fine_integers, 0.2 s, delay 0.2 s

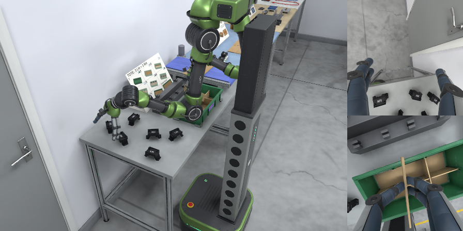R 326 -179 1035, 9 -8 -99, -22 -97 6, 0, tips 0 -7 144, 12 8 146, -12 8 146. L 409 572 1169, 24 34 -91, 97 -17 19, 126, tips 0 75 145, 12 -74 147, -12 -74 147. Base. Camera -434 1362 2032, 41 -70 -58, -87 -50 -1
32615,-17916,103514,30488,-3381,1468,0,0,-686,14386,1152,769,14600,-1151,787,14594,40911,57229,116916,-22452,-19498,-6356,12610,0,7517,14544,1152,-7407,14654,-1152,-7408,14653,0,0,0

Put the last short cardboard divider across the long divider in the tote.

30170,-15361,102964,30510,-5,1528,0,0,1765,12922,1151,-1254,13491,-1151,-1304,13492,40920,57220,116912,-22451,-19493,-6361,12610,0,7519,14542,1151,-7410,14652,-1152,-7410,14652,11,21,1
